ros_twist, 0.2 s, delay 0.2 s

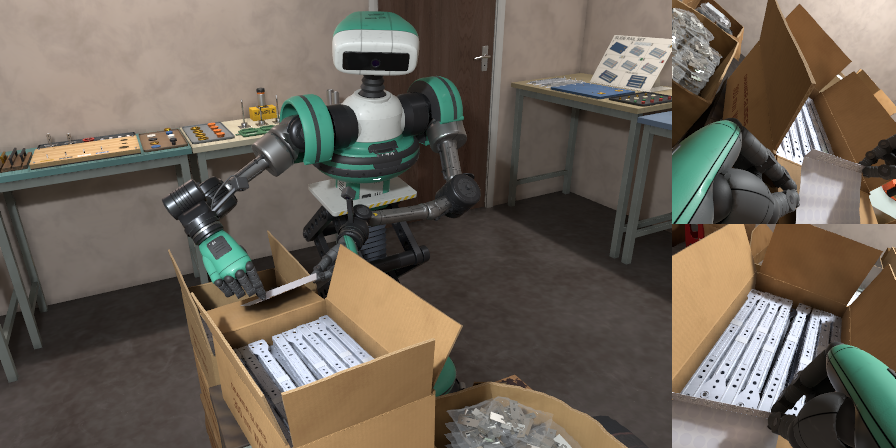R 506 -503 958, 0 39 -92, 100 0 0, 0, tips 16 43 124, 17 54 125, 6 45 63, -11 43 56, -22 41 51. L 447 -361 923, 15 -97 -21, -98 -18 11, 0, tips 14 -42 124, 16 -53 126, 6 -45 63, -10 -43 56, -22 -41 51. Base. Camera 1391 -742 1483, -83 38 -40, 44 90 -5

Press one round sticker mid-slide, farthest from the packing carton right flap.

right_twist: {linear: {x: -0.067, y: -0.007, z: -0.035}, angular: {x: 0.04, y: -0.01, z: -0.19}}
right_gripper: {position: 0.000}
right_thumb: {thumb_x: 0.000, thumb_y: 0.000, thumb_z: 0.000}
right_index: {index_x: 0.000, index_y: 0.000, index_z: 0.000}
right_middle: {middle_x: 0.000, middle_y: 0.000, middle_z: 0.000}
right_ring: {ring_x: 0.000, ring_y: 0.000, ring_z: 0.000}
right_little: {little_x: 0.000, little_y: 0.000, little_z: 0.000}
left_twist: {linear: {x: 0.000, y: 0.000, z: 0.000}, angular: {x: 0.00, y: 0.00, z: 0.00}}
left_gripper: {position: 0.000}
left_thumb: {thumb_x: -0.002, thumb_y: 0.016, thumb_z: 0.002}
left_index: {index_x: -0.005, index_y: -0.016, index_z: 0.001}
left_middle: {middle_x: 0.000, middle_y: 0.000, middle_z: 0.000}
left_ring: {ring_x: 0.000, ring_y: 0.000, ring_z: 0.000}
left_little: {little_x: 0.000, little_y: 0.000, little_z: 0.000}
cmd_vel: {linear: {x: 0.000, y: 0.000}, angular: {z: 0.00}}
